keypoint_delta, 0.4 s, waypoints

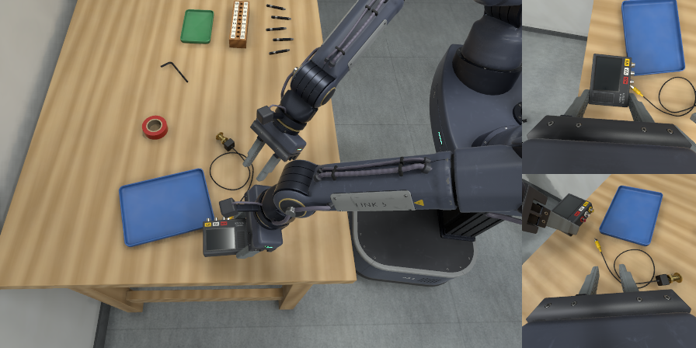R 6 700 381, -49 77 -42, -64 0 76, 37. L -21 696 226, -41 91 -3, -9 0 100, 69. Camera 775, 2 89 46, 100 -3 0

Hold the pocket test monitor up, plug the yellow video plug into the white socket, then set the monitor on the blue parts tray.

R478505454500498499500498499 L478500460545499532467499564
